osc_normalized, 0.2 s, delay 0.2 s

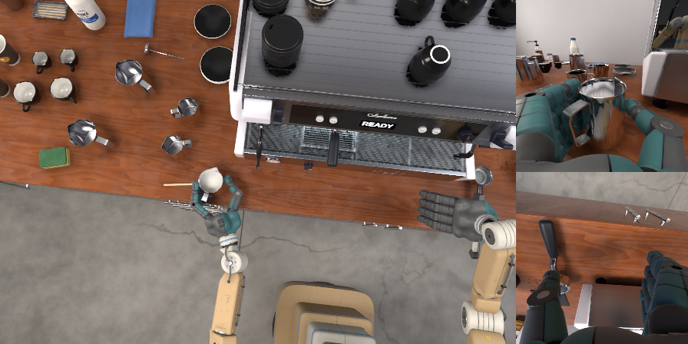R 647 -231 112, 33 2 -94, -9 100 -1, 156, tips 0 -96 181, 43 93 184, 14 93 184, -14 93 184, -43 93 184. L 635 567 67, 91 40 -8, 40 -91 0, 78, tips 0 55 180, 43 -49 184, 14 -49 184, -14 -49 184, -43 -49 184. Camera 491 386 1335, 16 2 -99, 11 -99 -1

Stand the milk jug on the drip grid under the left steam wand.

[0.002, 0.005, 0.000, 0.000, 0.000, 0.000, -1.00, 0.000, 0.000, 0.000, 0.000, 0.000, 0.000, 0.000, 0.000, 0.000, 0.000, 0.000, 0.000, 0.000, 0.000, 0.000, 0.004, -0.008, 0.047, 0.000, 0.000, 0.000, 0.19, 0.000, 0.000, 0.000, 0.000, 0.000, 0.000, 0.000, 0.000, 0.000, 0.000, 0.000, 0.000, 0.000, 0.000, 0.000]
